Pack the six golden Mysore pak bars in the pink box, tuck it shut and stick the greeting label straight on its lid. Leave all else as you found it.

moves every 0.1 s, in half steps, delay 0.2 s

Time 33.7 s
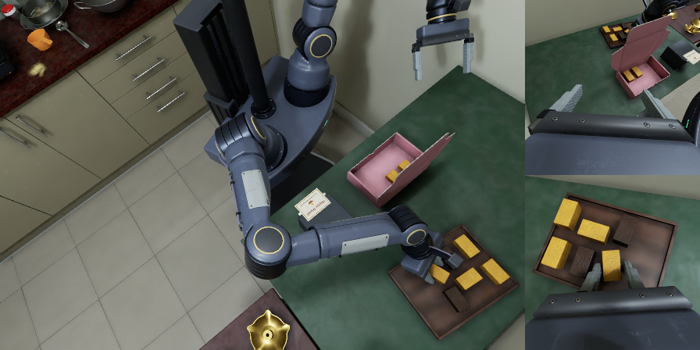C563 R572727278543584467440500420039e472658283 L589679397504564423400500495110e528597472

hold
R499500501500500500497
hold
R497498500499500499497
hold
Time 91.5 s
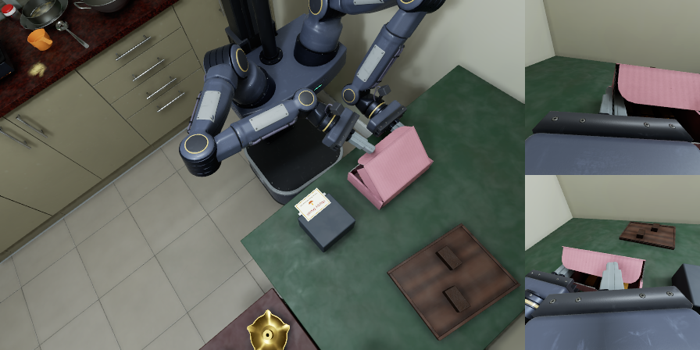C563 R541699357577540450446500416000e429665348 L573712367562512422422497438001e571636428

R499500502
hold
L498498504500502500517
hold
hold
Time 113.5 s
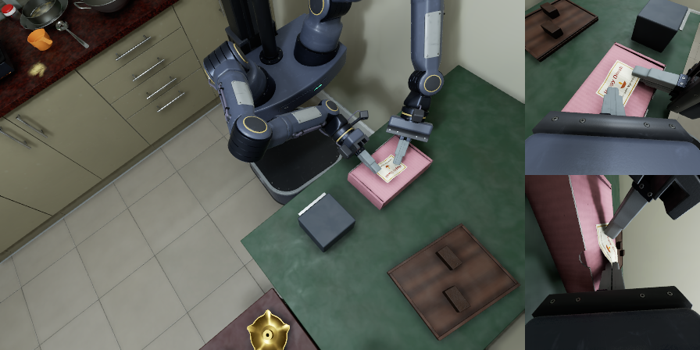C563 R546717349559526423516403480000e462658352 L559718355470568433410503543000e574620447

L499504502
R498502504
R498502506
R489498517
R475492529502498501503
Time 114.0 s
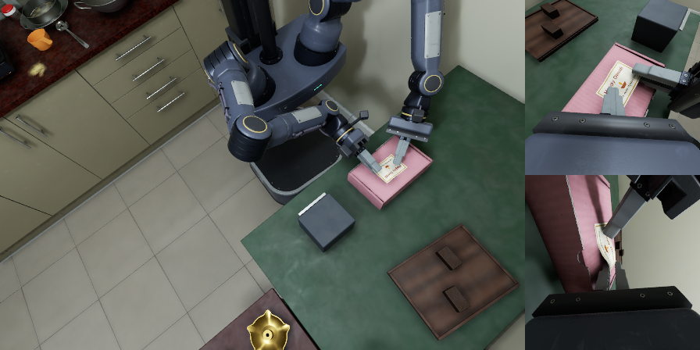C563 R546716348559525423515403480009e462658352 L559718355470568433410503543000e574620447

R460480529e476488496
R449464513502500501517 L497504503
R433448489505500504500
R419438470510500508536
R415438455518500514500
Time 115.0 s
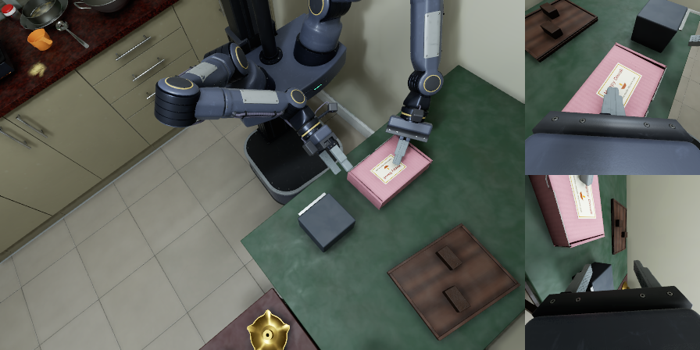C563 R519698342555546430528411464077e427629361 L559718355470568433410503543000e574620447

hold
hold
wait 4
R501500503
hold
hold
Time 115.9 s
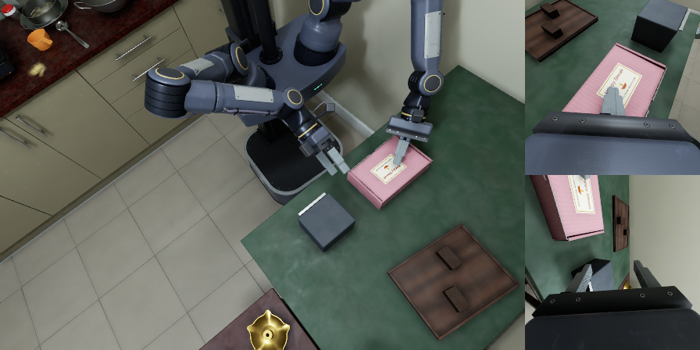C563 R517697341554548431529412462077e423625365 L559718355470568433410503543000e574620446

hold
L497496501
L493490497
L475490483
L462496473
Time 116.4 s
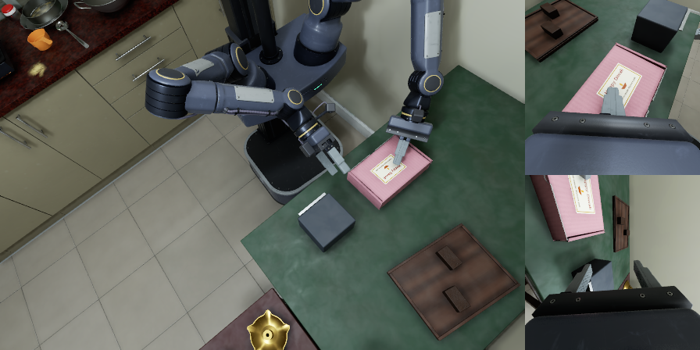C563 R517697341554548431529412462077e423625365 L559718355470568433410503543000e573620446

L469508480
L488514493
L499510502500498500500
R499498502
L499500502
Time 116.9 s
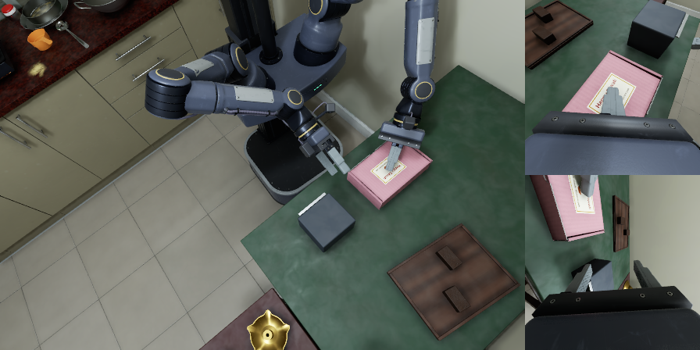C563 R517697341554548431529412462077e423625365 L553718350470568433410503543000e571620443

L493492497
L477490484
L462494473
L469506480
L487514495
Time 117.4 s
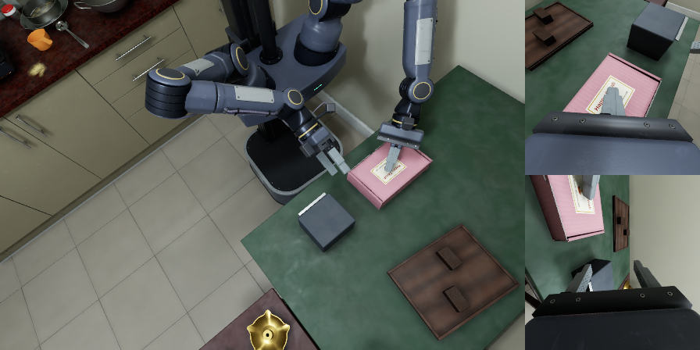C563 R517697341554548431529412462077e423625365 L551717348471569433410503543000e569620442

L501510503
L500506504500500500533
L501498503
L501492503503502499500
L499490502501512498500
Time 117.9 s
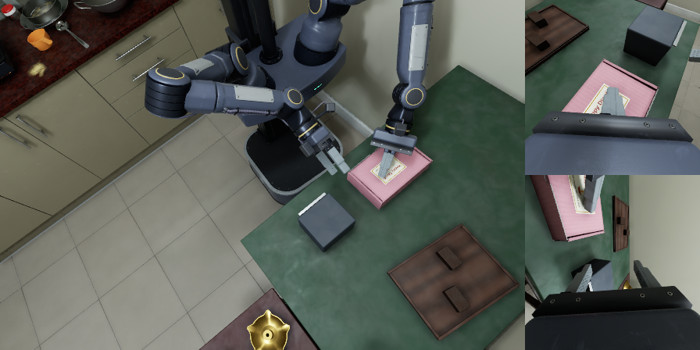C563 R517697341554548431529412462077e423625365 L548718346471568433409503542000e569621439

L497494503500522500500
L498498504500526500500
L498500504500524500500
L498506504501516498500
L500514504
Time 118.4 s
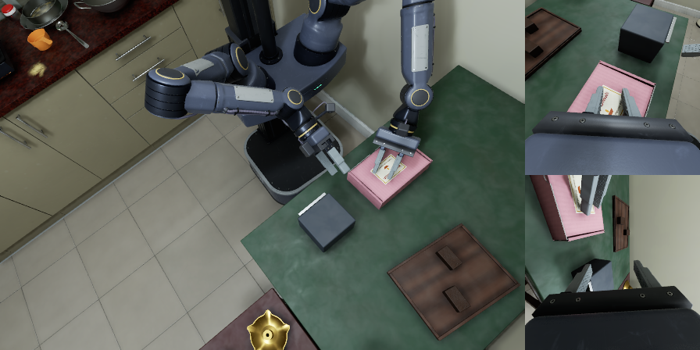C563 R517697341554548431529412462077e423625365 L548717346463569438416503553033e566620437

hold
hold
L501500503
L506492507
L522490520
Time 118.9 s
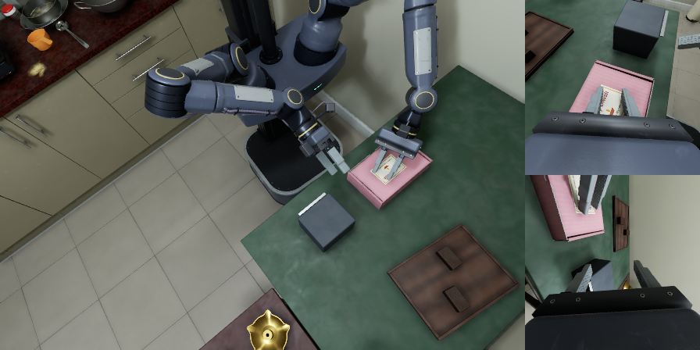C563 R517697341554548431529412462077e423625365 L547718346459569441420503559033e566622436

L537494531
L530506526
L512514512
hold
hold
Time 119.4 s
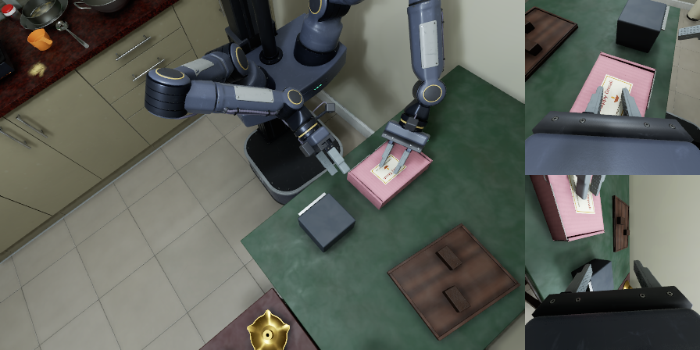C563 R517697341554548431529412462077e423625365 L553718350459569441419503559033e568621439

L501500503
L506492507
L522490520
L535494530
L529506523
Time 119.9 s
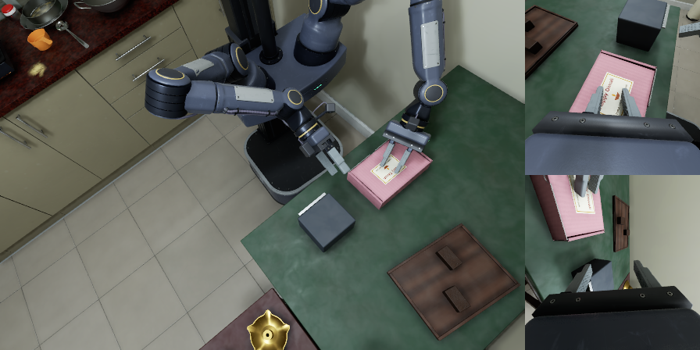C563 R517697341554548431529412462077e423625365 L554718351459569441420503559033e569621440

L512514512
L499510502
hold
L499508502
hold
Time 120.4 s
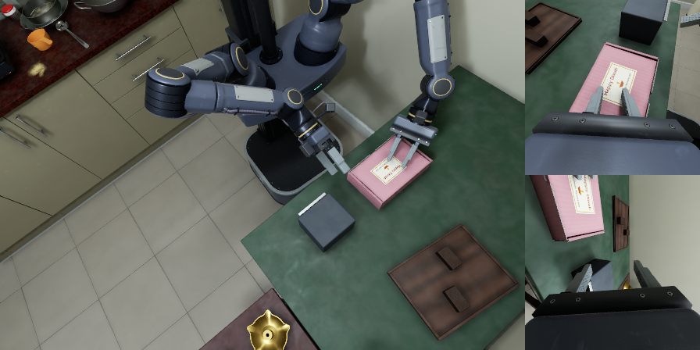C563 R517697341554548431529412462077e423625365 L559718355459569440420503559033e572621443

hold
L500490504
L501472509502496501517
L501446524500488500500
L501432544500480500536
L503426560500474500500
L504428562500472500539
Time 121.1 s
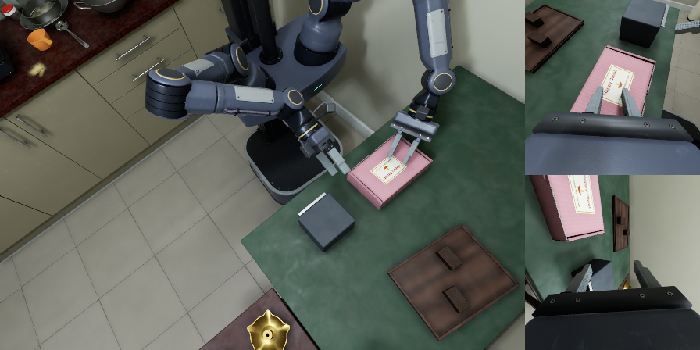C563 R517697341554548431529412462077e423625365 L559713357461569439417502556033e570616446

L505444550500478500500
L503462534500486500500
L501482518
hold
L499498502500500500500
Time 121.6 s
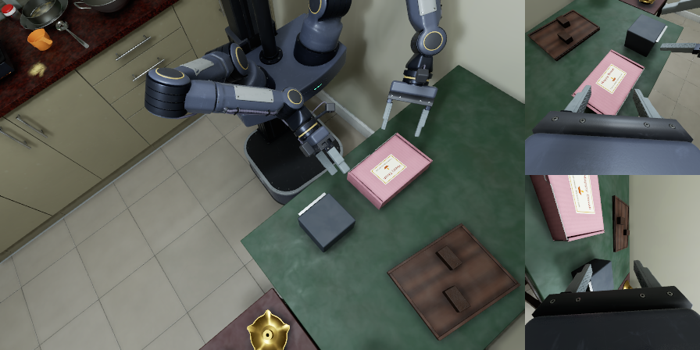C563 R517697341554548431529412462077e423625365 L560697369474569433408503538077e562603465

hold
hold
hold
hold
hold
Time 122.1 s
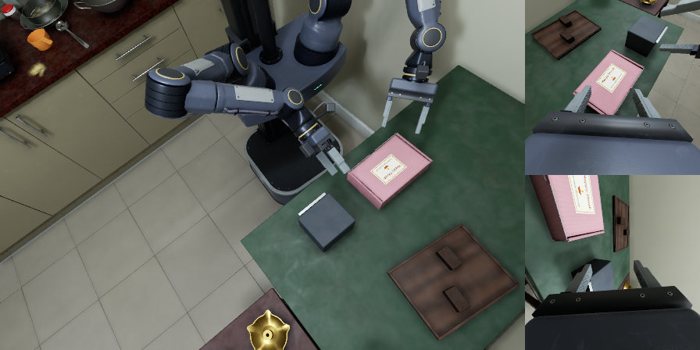C563 R517697341554548431529412462077e423625365 L560697370474569432407503538077e561602466

hold
hold
hold
hold
hold
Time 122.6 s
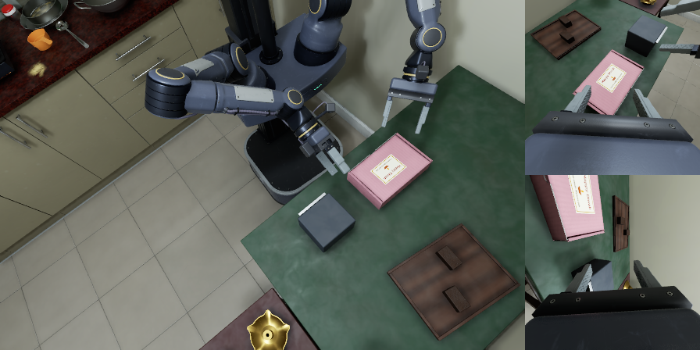C563 R517697341554548431529412462077e423625365 L560697370474569433407503538077e561602466

done
